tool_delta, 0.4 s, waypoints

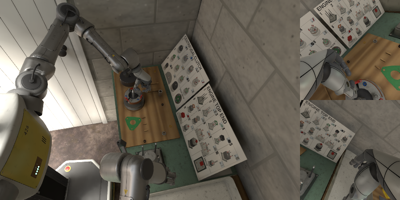R 30 730 168, 0 100 0, 100 0 7, 104, tips 9 -10 133, 25 112 135, 7 113 135, -11 113 131. L -34 889 691, -23 97 -8, -97 -22 13, 4, tips 17 -36 122, 18 -66 124, 7 -46 80, -11 -43 71. Base. Camera 1041, 2 82 57, 100 -2 0

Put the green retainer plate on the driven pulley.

R500500500500500500500 L500500496500500500499t500500500i500500500m500500500r500499500 B500500500
